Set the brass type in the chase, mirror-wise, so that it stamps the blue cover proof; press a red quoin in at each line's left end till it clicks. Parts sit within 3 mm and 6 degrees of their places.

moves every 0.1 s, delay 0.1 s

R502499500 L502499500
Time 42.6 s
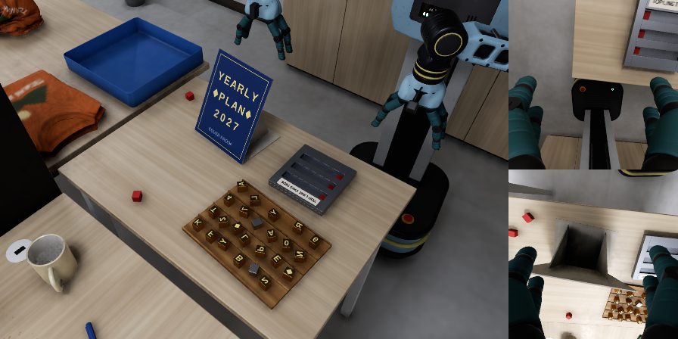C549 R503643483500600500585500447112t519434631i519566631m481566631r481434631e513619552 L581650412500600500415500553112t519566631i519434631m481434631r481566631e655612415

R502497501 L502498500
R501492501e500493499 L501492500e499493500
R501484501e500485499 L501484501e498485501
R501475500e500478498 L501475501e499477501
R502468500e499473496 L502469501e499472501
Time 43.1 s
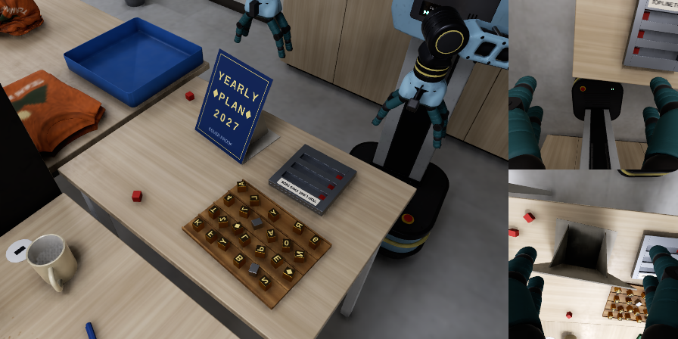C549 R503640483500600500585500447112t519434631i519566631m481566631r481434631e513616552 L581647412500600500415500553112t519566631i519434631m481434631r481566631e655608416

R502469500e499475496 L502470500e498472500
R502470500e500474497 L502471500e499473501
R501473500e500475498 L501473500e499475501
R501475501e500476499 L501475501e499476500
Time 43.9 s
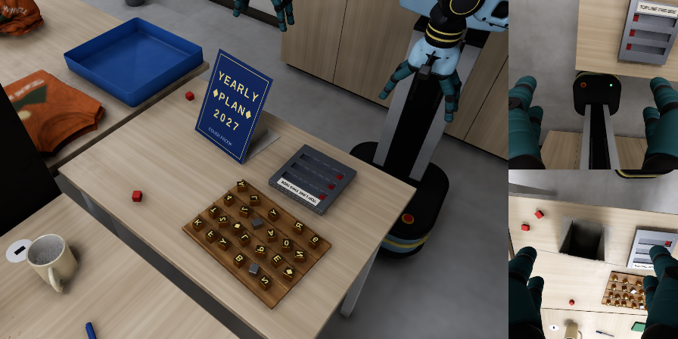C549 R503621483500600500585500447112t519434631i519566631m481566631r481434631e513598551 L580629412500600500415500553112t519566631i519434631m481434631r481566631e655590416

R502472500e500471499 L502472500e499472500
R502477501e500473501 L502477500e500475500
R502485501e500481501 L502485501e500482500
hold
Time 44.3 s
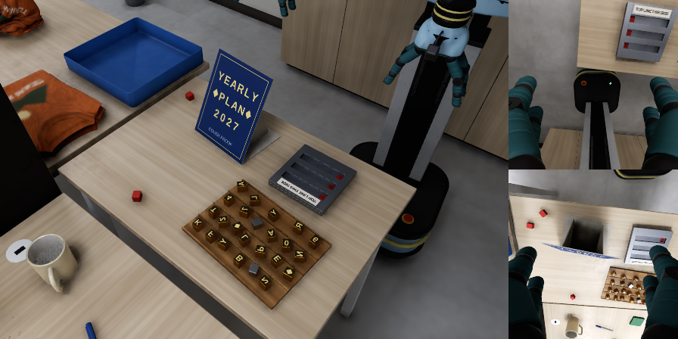C549 R503612483500600500585500447112t519434631i519566631m481566631r481434631e513589552 L581620412500600500415500553112t519566631i519434631m481434631r481566631e655582415

hold
R501498500
L501499500
hold
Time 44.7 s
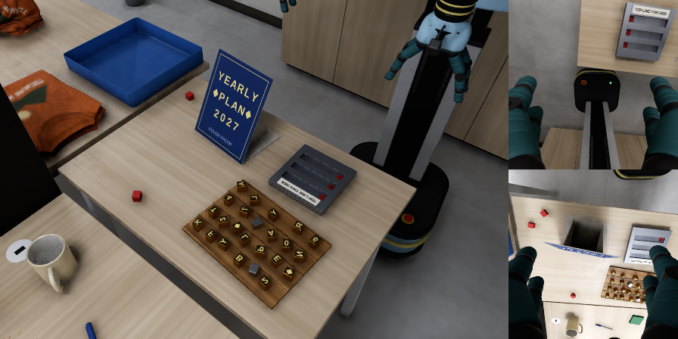C549 R503611483500600500585500447112t519434631i519566631m481566631r481434631e513588552 L581619412500600500415500553112t519566631i519434631m481434631r481566631e656581415

hold
B500499501
B503495509
B508487522
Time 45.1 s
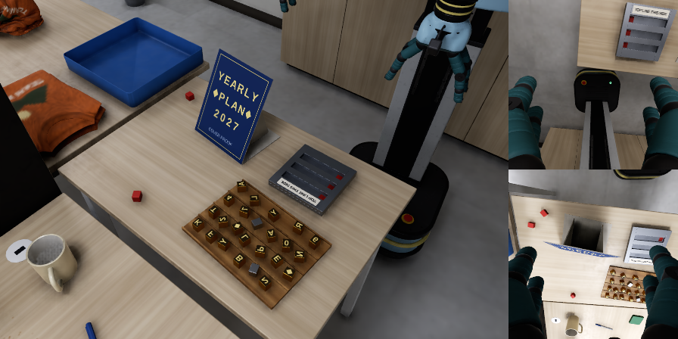C549 R503611482500600500585500448112t519434631i519566631m481566631r481434631e512588551 L581619412500600500415500552112t519566631i519434631m481434631r481566631e656581416

B514479536
B519471549
B524465560
B527460568
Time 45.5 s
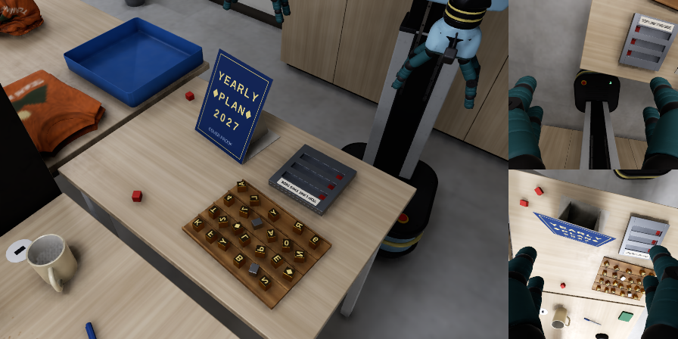C549 R496611462500600500592500460112t519434631i519566631m481566631r481434631e496588532 L583619404500600500408500540112t519566631i519434631m481434631r481566631e656581418

B529458573
B529458575
B528459573
B526461568
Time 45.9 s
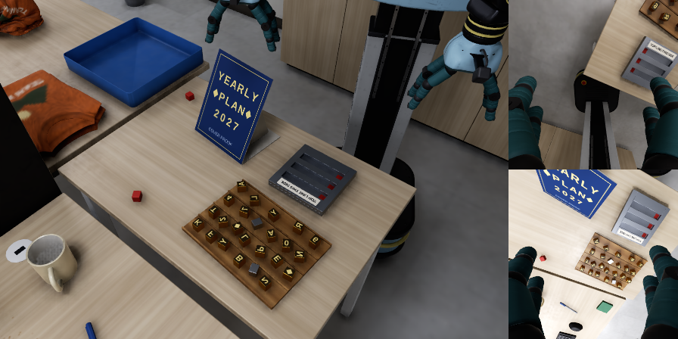C549 R491611427500600500599500483112t519434631i519566631m481566631r481434631e476588498 L590619391500600500401500517112t519566631i519434631m481434631r481566631e658581423

B523465560
B519471549
B514479536
B509487522
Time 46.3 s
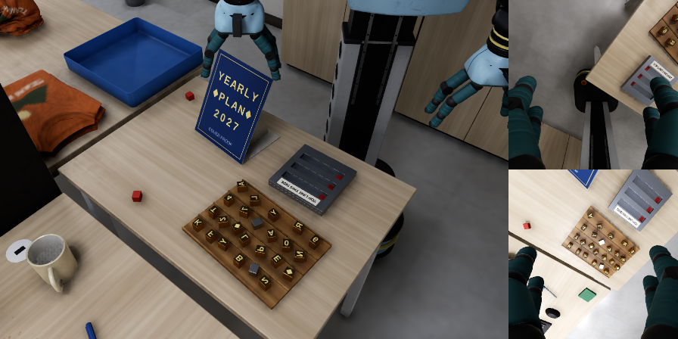C549 R492612408500600501600500496112t519434631i519566631m481566631r481434631e467588473 L594619385500600500400500504112t519566631i519434631m481434631r481566631e659581426

B503494510
B500493511
B500485523
B501473538
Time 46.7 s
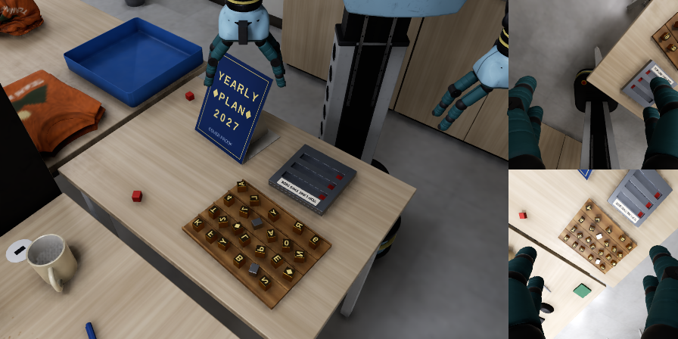C549 R494611404500600500600500501112t519434631i519566631m481566631r481434631e464588467 L598619386500600500400500499112t519566631i519434631m481434631r481566631e658581428

B501464551
B502457561
B503452568
B503448573
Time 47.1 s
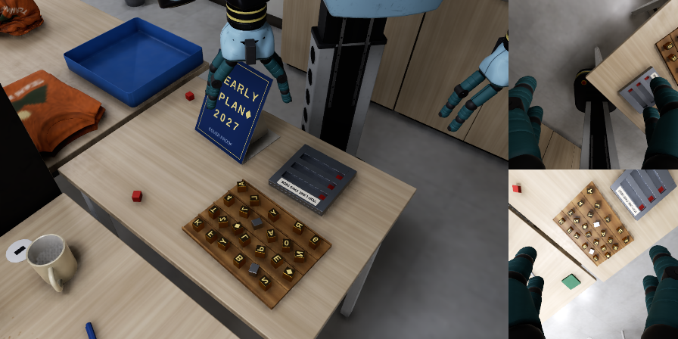C549 R495611387500600500598500518112t519434631i519566631m481566631r481434631e457588445 L601619387500600500402500482112t519566631i519434631m481434631r481566631e654581440

B503448574
B504450572
B503454566
B502460557
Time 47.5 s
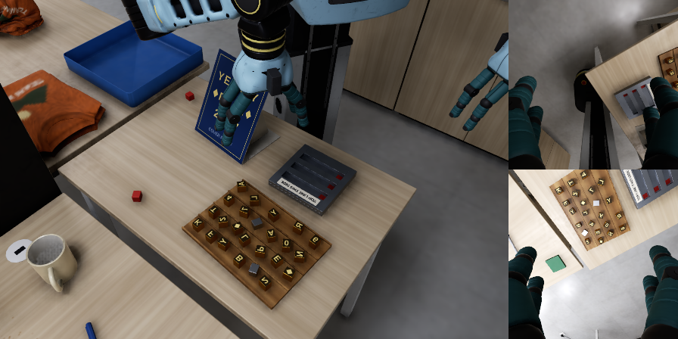C549 R503611368500600500592500538112t519434631i519566631m481566631r481434631e453588417 L605619391500600500408500462112t519566631i519434631m481434631r481566631e646581454

B502468546
B501477533
B500488518
hold
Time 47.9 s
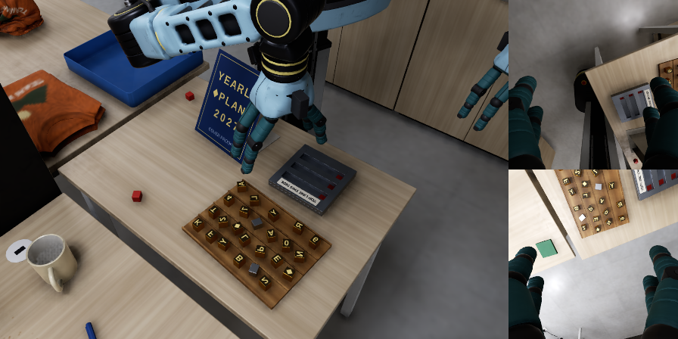C549 R508612360500600500588500548112t519434631i519566631m481566631r481434631e453588402 L608619392500600500412500452112t519566631i519434631m481434631r481566631e642581460

hold
hold
hold
hold
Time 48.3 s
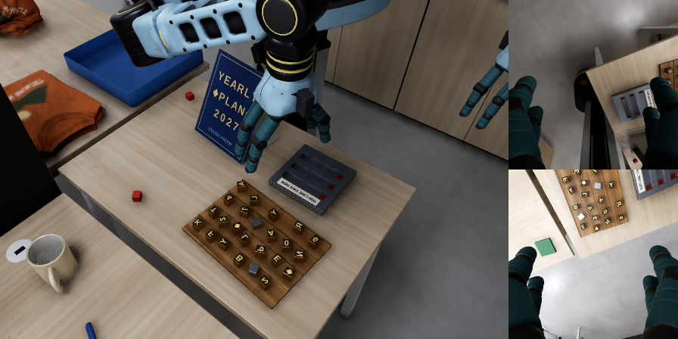C549 R508611360500600500588500548112t519434631i519566631m481566631r481434631e453588403 L608619393500600500412500452112t519566631i519434631m481434631r481566631e642581460

hold
hold
hold
R502506505499495500500t500506500i500494500m500494500r500506500
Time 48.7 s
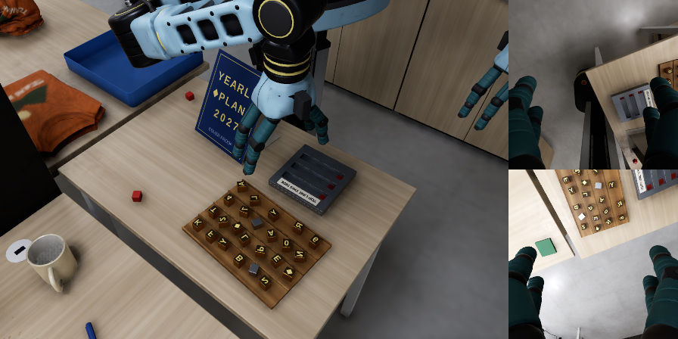C549 R508611360500600500588500547112t519434631i519566631m481566631r481434631e453588403 L608619393500600500412500452112t519566631i519434631m481434631r481566631e642581460

R502517509498489499500t500512500i500488500m500488500r500512500
R503536517495477497500t500512500
R505552525494466494500t500511500i500489500m500489500r500511500
R506564531493458492500t500511500i500489500m500489500r500511500
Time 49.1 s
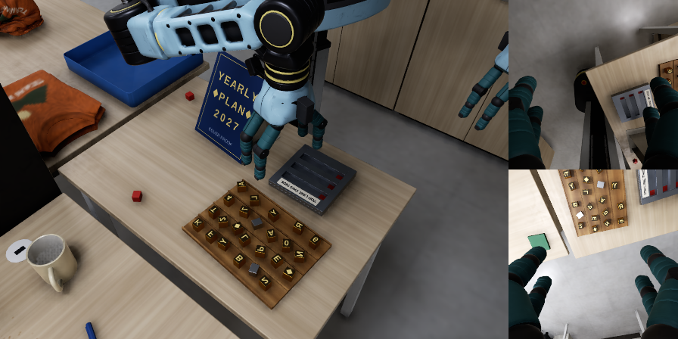C549 R509621364503600496576500565091t519447631i519554631m481554631r481446631e447589408 L608619393500600500412500452112t519566631i519434631m481434631r481566631e642581460

R506570534493453491500t500511500i500489500m500489500r500511500
R505573536494451489500t500511500i500489500m500489500r500511500
R504574536495451488500t500511500i500489500m500489500r500511500
R502575536497451487500t500511500i500489500m500489500r500511500
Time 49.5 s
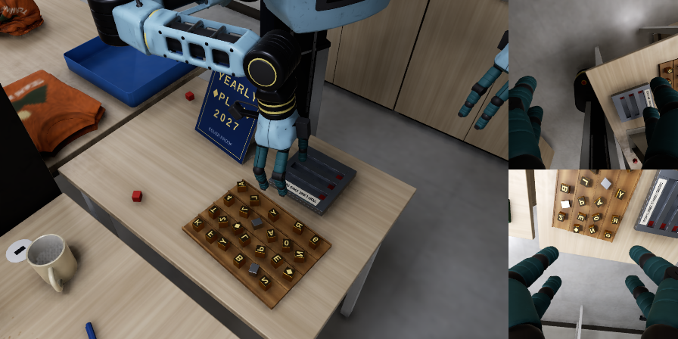C549 R511645374516599495532500595066t519460631i519542632m481542632r481458632e438585419 L608619393500600500412500452112t519566631i519434631m481434631r481566631e642581460

R501575535499451487500t500511500i500489500m500489500r500511500
R500575535500451487500t500512500i500489500m500489500r500511500
R500575534501452488500t500511499i500488499m500488499r500512499
R499574532502453488500t500506499i500489499m500489499r500511499
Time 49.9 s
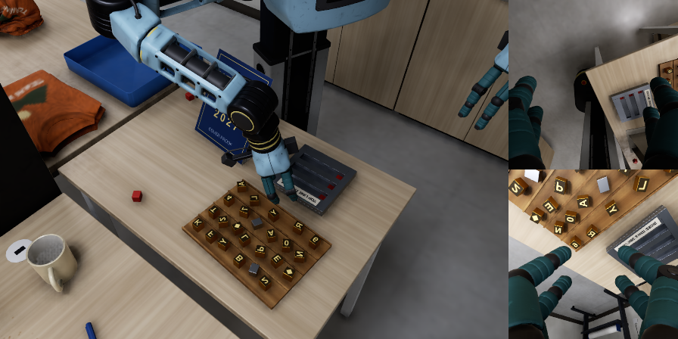C549 R512670385529595508477499597040t519474631i519530632m481530632r481470632e437586420 L608619393500600500412500452112t519566631i519434631m481434631r481566631e642581460

R498570530503455489500t500504500i500494500m500494500r500506500
R498556524503463492500t500501500i500499500m500499500r500501500
R499540518503474494500t500505499i500493498m500493498r500507498
R499522510501485497500t500501500i500499500m500499500r500501500
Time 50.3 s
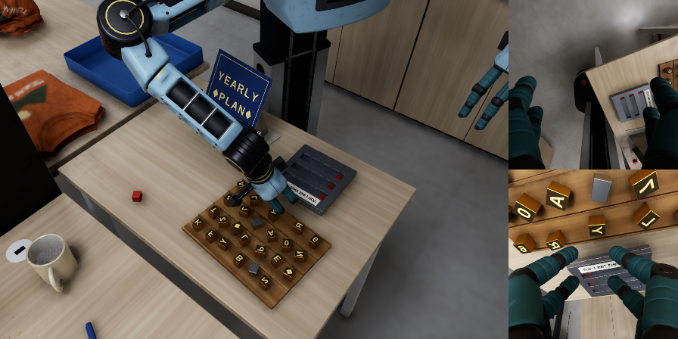C549 R511690394532591526438500578030t519478631i519524631m481524631r481476631e441596416 L608619393500600500412500452112t519566631i519434631m481434631r481566631e642581460

Rt500504499i500493498m500493498r500507498
R500502503t500498501i500501501m500501501r500499501
hold
hold
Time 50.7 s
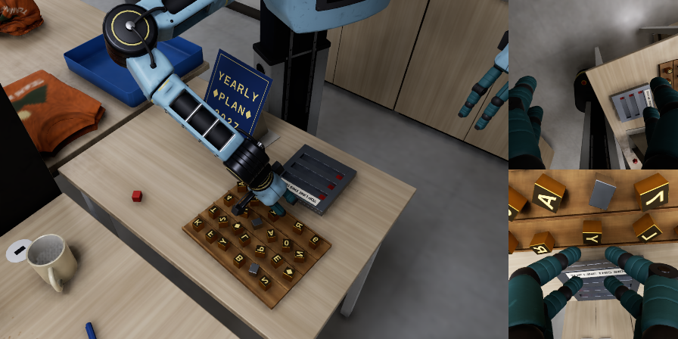C549 R511692395531591528433500574026t519479631i519521631m481521631r481479631e442598415 L608619393500600500412500452112t519566631i519434631m481434631r481566631e642581460

Rt500499500
hold
hold
R501498502
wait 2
R500499501
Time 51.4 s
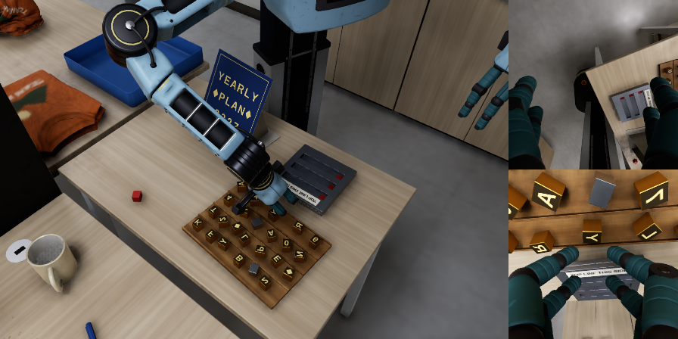C549 R511692395531591528433500574028t519478631i519522631m481522631r481478631e442598415 L608619393500600500412500452112t519566631i519434631m481434631r481566631e642581460

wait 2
R503506502500502500500
R505512503500504500500
R505516503500504500500
R503516503500503500500
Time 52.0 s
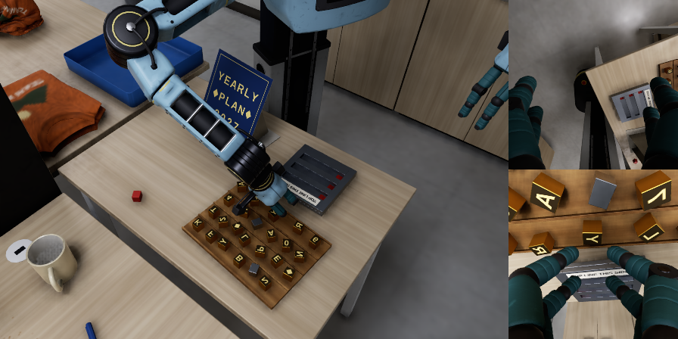C549 R512694395532591527435500576028t519478631i519522631m481522631r481478631e443600415 L608619393500600500412500452112t519566631i519434631m481434631r481566631e642581460

R501514502
R500512501t500505500i500495500m500495500r500505500
R500508501
Rt500505500i500495500m500495500r500505500
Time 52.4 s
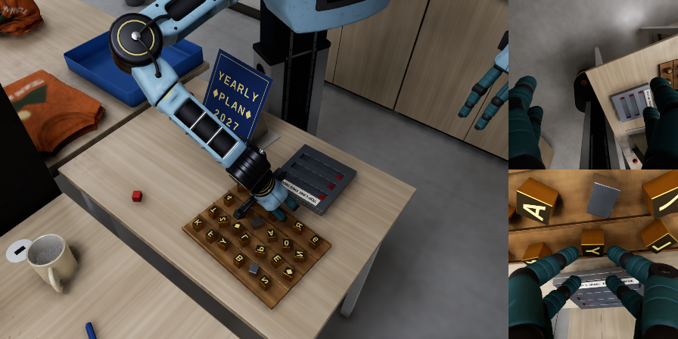C549 R512699396533591527436500577024t519480631i519520631m481520631r481480631e444602414 L608619393500600500412500452112t519566631i519434631m481434631r481566631e642581460

Rt500505500i500495500m500495500r500505500
Rt500505498i500492497m500493497r500507497
Rt500510496i500484493m500485494r500515494
R500498501t500514493i500478489m500481490r500519490
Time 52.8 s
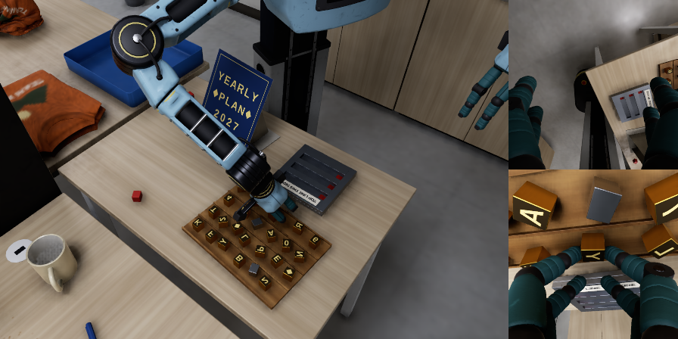C549 R512700396533591527436500577018t519483631i519517631m481514630r481486630e444602414 L608619393500600500412500452112t519566631i519434631m481434631r481566631e642581460

R500492501t500513494m500484492r500516492
R501484502500499500500t500515494i500477490m500488494r500512494
R501478505500494500500m500489495r500511495
R502477510501487501500
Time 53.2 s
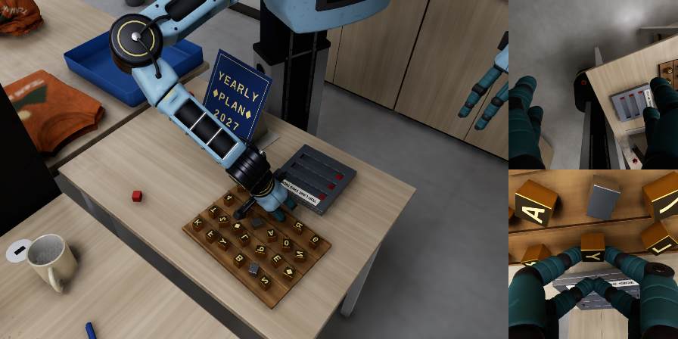C549 R512697396532591527436500577016t519484630i519516631m481506627r481494627e443600415 L608619393500600500412500452112t519566631i519434631m481434631r481566631e642581460

R504480518502474502500
R506486527502461503500e512507488
R507491533502451504500
R507495535502446505500
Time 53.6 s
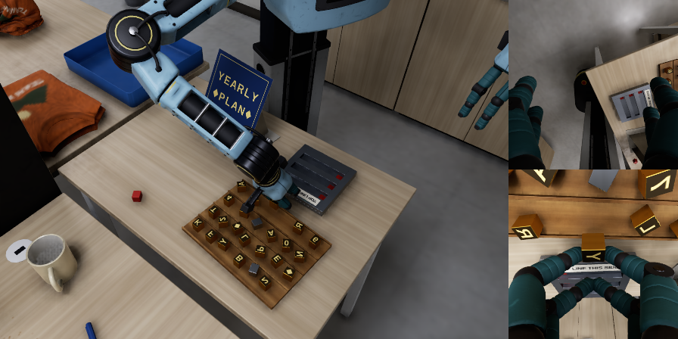C549 R513691402521591537416498554016t519484630i519516631m481506627r481494627e446601412 L608619393500600500412500452112t519566631i519434631m481434631r481566631e642581460

R507498536502444505500
R507499537501443505500
R507499536500443505500
R507499536499443505500
